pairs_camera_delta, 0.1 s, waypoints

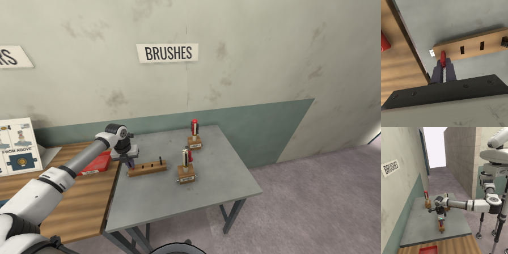R -310 200 662, -1 80 59, 98 -12 18, 8. Base. Camera 629, 0 -81 -59

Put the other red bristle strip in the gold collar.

position x=+0 y=-35 z=-25 rotation rx=-0.1 ry=-0.2 rz=+0.2 grip=-1 | base forward=+0 left=+0 turn_left=+0.0
